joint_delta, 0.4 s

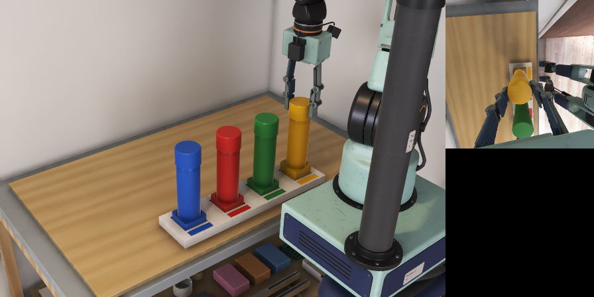R joints 69 22 51 121 -24 47 75, 387 -166 227, 0 0 -100, -98 -20 0, 54. Torso joints 422. Base. Camera -491 762 864, 67 -53 -52, -61 -79 1

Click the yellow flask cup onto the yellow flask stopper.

R488511487505486486512492 B500500500
